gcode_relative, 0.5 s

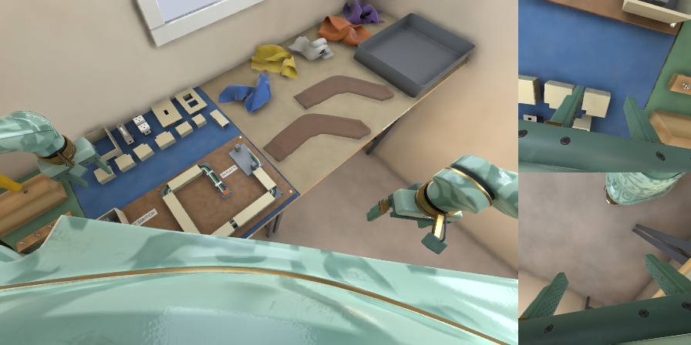R 277 -299 114, -1 0 -100, 0 100 0, 110. L 304 509 69, -1 0 -100, -72 69 1, 58. Base. Camera 92 9 645, 45 6 -89, 14 -99 0

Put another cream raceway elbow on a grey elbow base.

T2 G91 G1 X25.2 Y16.9 Z-16.3
